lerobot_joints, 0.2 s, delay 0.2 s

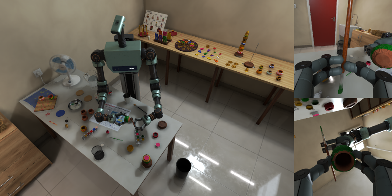R joints 16 -1 73 91 -80 -166, 543 3 185, 17 99 3, -95 15 27, 37, tips 0 -28 146, 12 26 146, -12 27 146. L joints 17 7 77 85 -65 11, 617 82 173, 45 -88 -15, -88 -46 6, 1, tips 0 10 129, 12 -7 131, -12 -8 130. Torso joints 725. Base. Camera 1446 210 1377, -69 -1 -72, 2 100 -3
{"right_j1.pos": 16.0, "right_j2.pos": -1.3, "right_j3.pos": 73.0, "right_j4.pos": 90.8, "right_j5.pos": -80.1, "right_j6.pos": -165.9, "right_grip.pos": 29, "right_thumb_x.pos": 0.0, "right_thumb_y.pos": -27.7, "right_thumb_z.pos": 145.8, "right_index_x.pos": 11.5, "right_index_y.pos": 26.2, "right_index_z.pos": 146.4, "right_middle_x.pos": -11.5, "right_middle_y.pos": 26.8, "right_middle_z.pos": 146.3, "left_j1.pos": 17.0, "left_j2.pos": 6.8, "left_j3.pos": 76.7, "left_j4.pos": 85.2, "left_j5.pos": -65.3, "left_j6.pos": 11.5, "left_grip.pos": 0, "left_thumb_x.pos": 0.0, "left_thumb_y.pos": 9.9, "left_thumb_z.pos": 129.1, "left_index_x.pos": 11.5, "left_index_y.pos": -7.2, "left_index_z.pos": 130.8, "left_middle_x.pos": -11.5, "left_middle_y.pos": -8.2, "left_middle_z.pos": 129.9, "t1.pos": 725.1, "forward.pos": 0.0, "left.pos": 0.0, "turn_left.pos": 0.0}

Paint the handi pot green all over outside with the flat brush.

{"right_j1.pos": 16.0, "right_j2.pos": -1.3, "right_j3.pos": 73.0, "right_j4.pos": 90.8, "right_j5.pos": -80.1, "right_j6.pos": -165.9, "right_grip.pos": 17, "right_thumb_x.pos": 0.0, "right_thumb_y.pos": -13.3, "right_thumb_z.pos": 141.6, "right_index_x.pos": 11.5, "right_index_y.pos": 15.9, "right_index_z.pos": 144.0, "right_middle_x.pos": -11.5, "right_middle_y.pos": 14.7, "right_middle_z.pos": 143.2, "left_j1.pos": 13.4, "left_j2.pos": 9.0, "left_j3.pos": 82.0, "left_j4.pos": 102.7, "left_j5.pos": -65.1, "left_j6.pos": 14.3, "left_grip.pos": 0, "left_thumb_x.pos": 0.0, "left_thumb_y.pos": -6.2, "left_thumb_z.pos": 117.2, "left_index_x.pos": 11.5, "left_index_y.pos": 9.8, "left_index_z.pos": 118.8, "left_middle_x.pos": -11.5, "left_middle_y.pos": 3.1, "left_middle_z.pos": 122.7, "t1.pos": 725.1, "forward.pos": 0.0, "left.pos": 0.0, "turn_left.pos": 0.0}
